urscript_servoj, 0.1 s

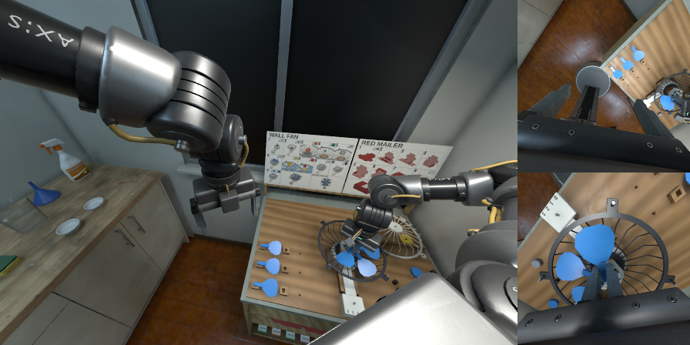R joints 86 80 -116 126 -66 -18 15, 301 -470 1013, 0 0 -100, 89 46 0, 11. L joints 139 -10 -113 106 -44 37 -148, 381 -62 1302, 0 0 -100, 0 -100 0, 110. Torso joints 931. Base. Head -22 39. Camera 129 -33 1638, 72 -29 -63, -37 -93 0
servoj([1.5081, 1.3987, -2.0313, 2.2018, -1.1444, -0.3081, 0.2586]) # right
rq_move(230) # right
servoj([2.4278, -0.1714, -1.9738, 1.8584, -0.7678, 0.6531, -2.5834]) # left
rq_move(0) # left
set_torso([0.931])
set_base([0.000, 0.000, 0.0000])
set_head([-0.3806, 0.6801])

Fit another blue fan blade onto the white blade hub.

servoj([1.4677, 1.3821, -2.0431, 2.1754, -1.0953, -0.3304, 0.2361]) # right
rq_move(255) # right
set_base([0.000, 0.000, -0.0003])
